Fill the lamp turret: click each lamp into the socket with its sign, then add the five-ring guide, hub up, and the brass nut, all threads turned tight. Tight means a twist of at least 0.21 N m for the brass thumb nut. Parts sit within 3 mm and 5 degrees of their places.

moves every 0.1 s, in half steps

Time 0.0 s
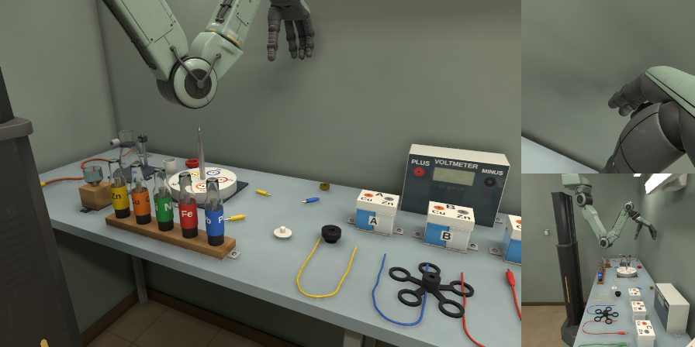C521 R517510490500600500553500585115t519487648i527625649m505626650r484626645e463520430

hold
B497500500
B489500500
B479500500
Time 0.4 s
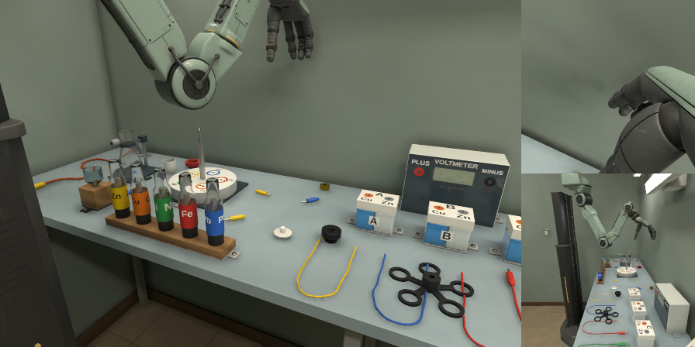C521 R516510489500600500553500585115t519487648i527625649m505626650r484626645e462520428

B469500499
B461500499
B454500499
B448500499
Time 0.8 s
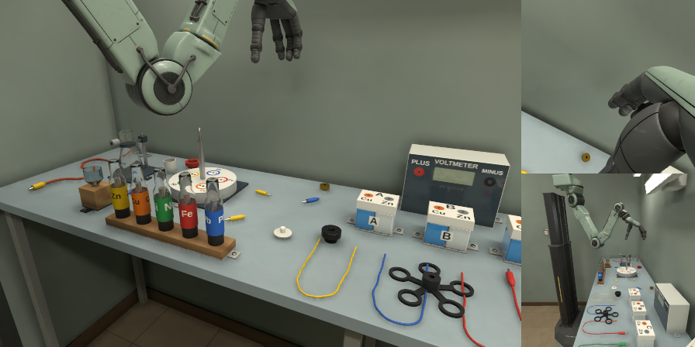C521 R507510474500600500554500584115t519487648i527625649m505626650r484626645e454520414

B444500499
B443500499
B444500499
B445500499
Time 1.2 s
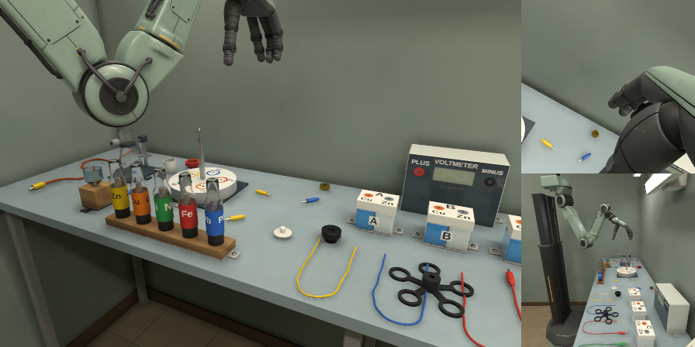C521 R492509449500600500554500584115t519487648i527625649m505626650r484626645e440520392

B449500499
B455500499
B464500499
B472500500
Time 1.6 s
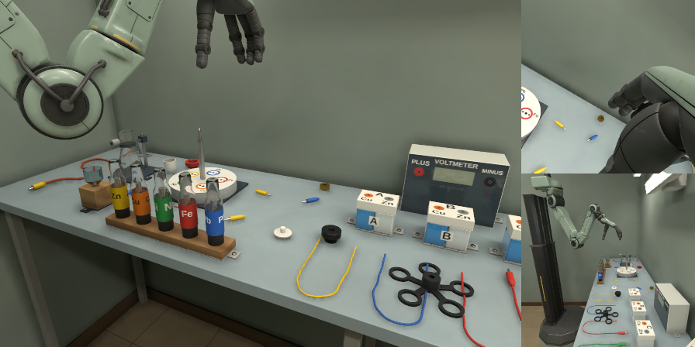C521 R483509434500600500554500584115t519487648i527625649m505626650r484626645e429520375

B482500500
B492500500
hold
hold
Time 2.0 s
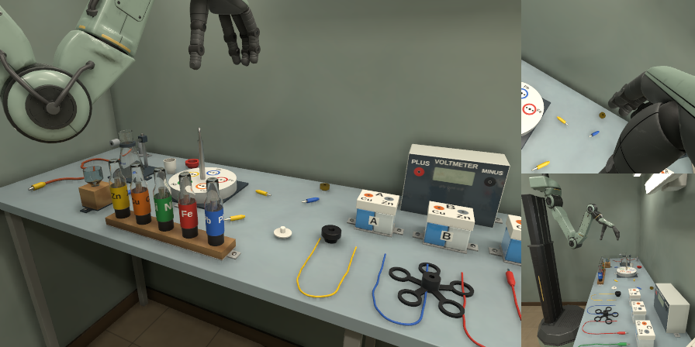C521 R480509430500600500554500584115t519487648i527625649m505626650r484626645e427520371

hold
hold
hold
hold
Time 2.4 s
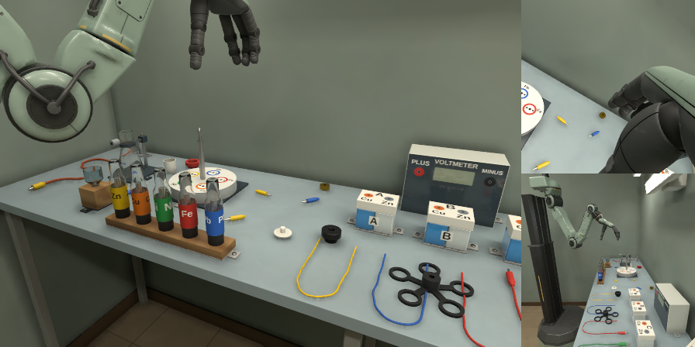C521 R480509430500600500554500584115t519487648i527625649m505626650r484626645e427520371

hold
hold
hold
Ri501500500m501500500r500482501
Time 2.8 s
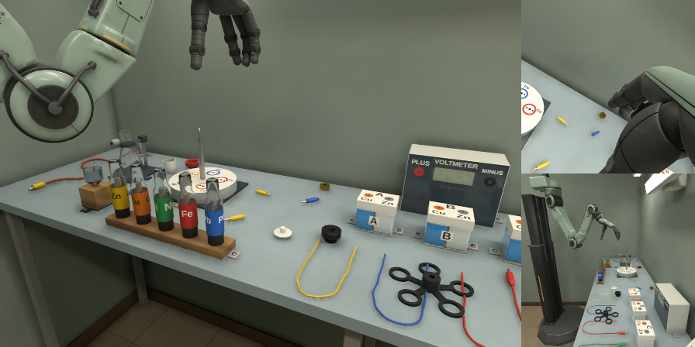C521 R481510431500600500554500584115t519487648i527625649m505626650r484626645e427520371

Ri503500500m502500500r500449490
Rm503500500r502426457
Rr503443438
Rr503475447
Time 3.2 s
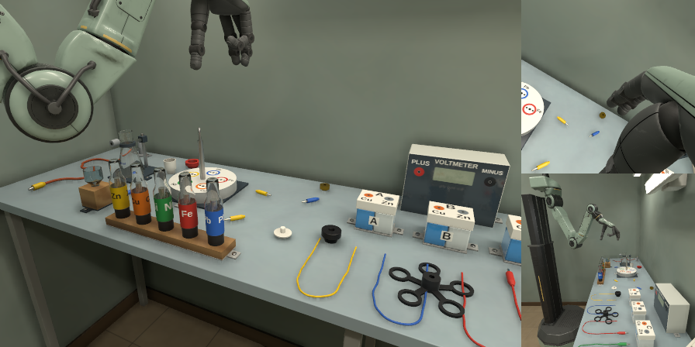C521 R481510431500600500554500584115t519487647i530625649m508626650r485551607e427520371

hold
Rr500500492
Rt500501500i500496501m500499500
R493516495500494500500t500504501i500493501m500496500r500500499
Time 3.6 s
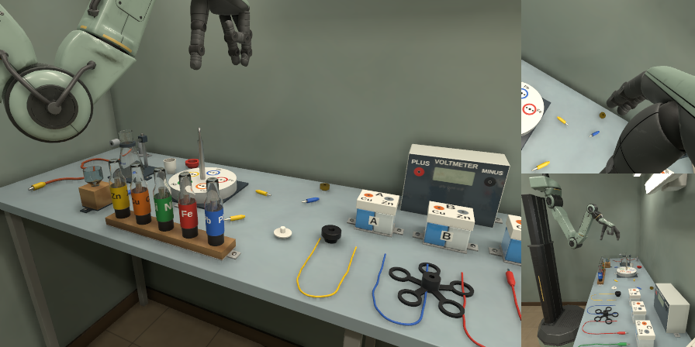C521 R480510431500600500554500584115t520488648i530623650m508625650r486548580e427520371

R483538487500488500500t500507501i500490501m500492500
R475558477500482500500t500510501i501490500m500490500
R468572473500474500500t500511500i501490499m500489500
R464578470500472500500t500511500i500490500m500489500
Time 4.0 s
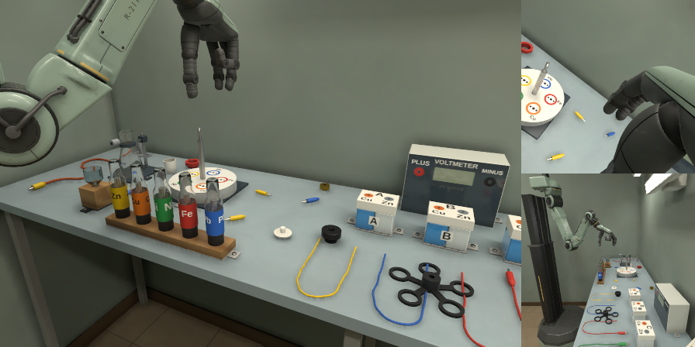C521 R474524426500600500539500592092t520500649i531609650m508613650r487548580e418526363

R464580470500472500500t500511500i500490500m500489500
R464582470500472500500t500511500i500489500m500489500
R465582472500472500500t500511500i500489500m500489500
R466582474499472503500t500511500i500489500m500489500
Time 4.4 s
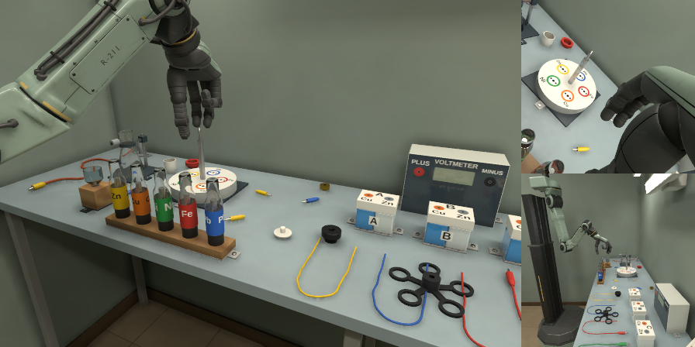C521 R467540420501600500520500598069t520511649i531597650m508601650r487548580e405531352

R469580474499474503500t500510500i500489500m500489500
R476570479500482500500t500510500i500495500m500489500
R486554487500490500500t500509500i500495500m500495500
R494532494500494500500t500502500i500496500m500495500
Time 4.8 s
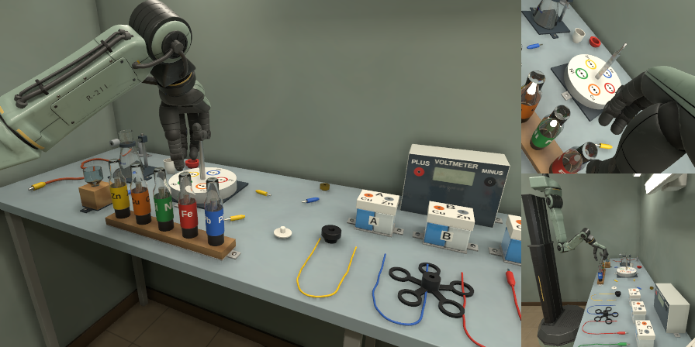C521 R462556415500600500505500600044t520525649i531587650m508588650r487548580e397533347

Rt500503500m500497500
Rt500501500i500499500m500499500
Rt500511498i499495499m500495499r500500498
R500500500t500501500i500500499m500499500r499500500
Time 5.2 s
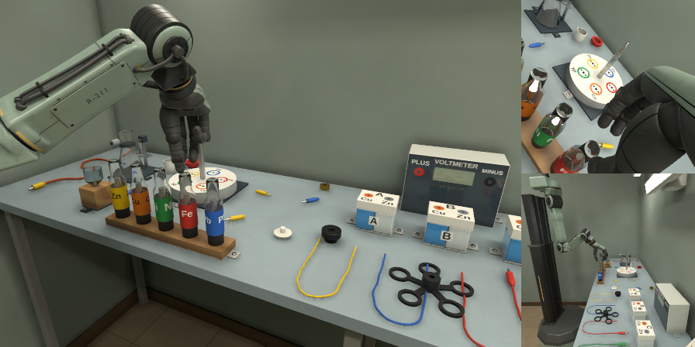C521 R462557415500600500505500600035t520530648i530583650m508584649r487548579e396533346

R498516501t500504499i500498499m500497499r500500499
R498536501t500497501i501503501m500501501r500500501
R499546498
R499546498
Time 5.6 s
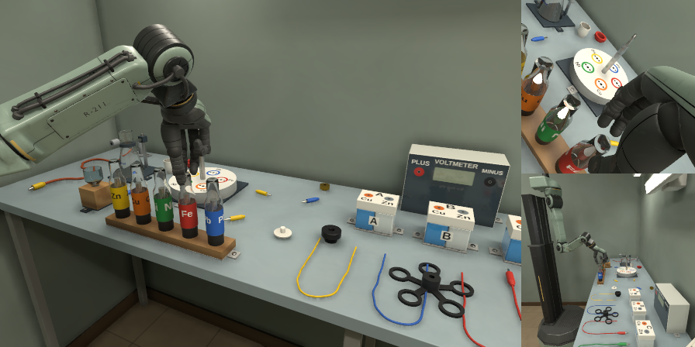C521 R461563415499600500505500600037t520528649i531585650m508584650r487548580e394533345

R500530500
R498510501
hold
R500500500
Rt500502500i500498500m500498500
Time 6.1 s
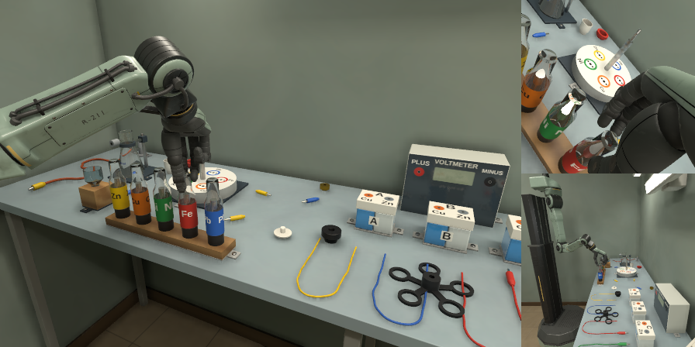C521 R461567415500600500505500600038t520528649i531585650m508585650r487548580e393533345

Rt500506500i500494500m500494500
Ri500494500
Rt500505500i500493500m500494500
Rt500505500i500493500m500494500
